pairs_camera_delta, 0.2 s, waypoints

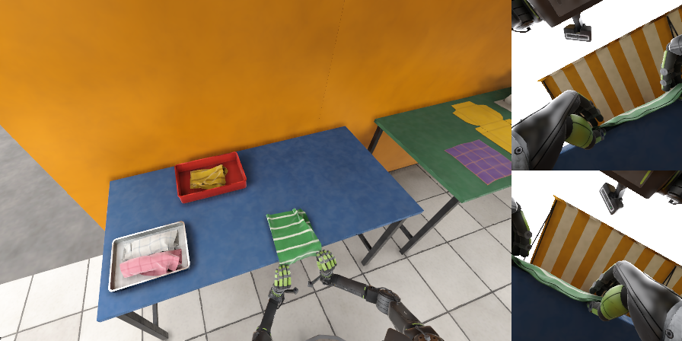R 300 398 1166, -44 -89 -11, 22 2 -98, 12, tips 15 29 124, 21 54 126, 4 58 126, -13 59 122, -28 59 109. L 137 447 1136, 0 -100 -3, -20 -3 98, 10, tips 15 -32 124, 21 -58 125, 4 -55 125, -13 -55 122, -28 -57 109. Base. Camera 1909, -2 -67 -74

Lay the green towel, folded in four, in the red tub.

R: position x=+0 y=+0 z=+2 rotation rx=+0.1 ry=+0.2 rz=-0.4 grip=-10 thumb thumb_x=+0 thumb_y=+5 thumb_z=+0 index index_x=+0 index_y=-8 index_z=-2 middle middle_x=+0 middle_y=-6 middle_z=+0 ring ring_x=+0 ring_y=-5 ring_z=+0 little little_x=+0 little_y=-5 little_z=+0 | L: position x=+0 y=+1 z=+1 rotation rx=+0.1 ry=-0.1 rz=+0.0 grip=-8 thumb thumb_x=+0 thumb_y=-5 thumb_z=+0 index index_x=+0 index_y=+5 index_z=+0 middle middle_x=+0 middle_y=+5 middle_z=+0 ring ring_x=+0 ring_y=+5 ring_z=+0 little little_x=+0 little_y=+5 little_z=+0 | base forward=+0 left=+0 turn_left=+0.0
